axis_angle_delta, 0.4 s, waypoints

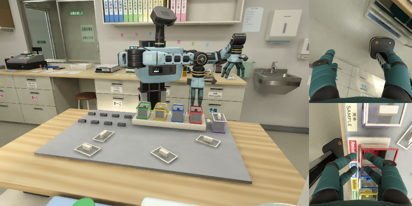R 467 52 975, 1 0 -100, 88 -48 1, 16, tips 18 -16 132, 19 16 131, -19 16 131, -19 -16 131. L 301 421 1064, 0 0 -100, 0 -100 0, 112, tips 19 66 131, 19 -66 131, -19 -66 131, -19 66 131. Base. Camera 1217 -438 1281, -89 31 -34, 33 94 0

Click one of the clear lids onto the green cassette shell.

right position: 2.6 -15.1 1.3; rotation: 0.00 0.03 -1.00 4.9; gripper: 2.1; thumb: 0.0 -0.2 0.0; index: 0.0 0.3 0.0; middle: 0.0 0.3 0.0; ring: 0.0 -0.3 0.0
left position: 0.0 -0.1 0.0; rotation: 0.99 -0.11 -0.05 0.1
base: 0.0 0.0 0.0
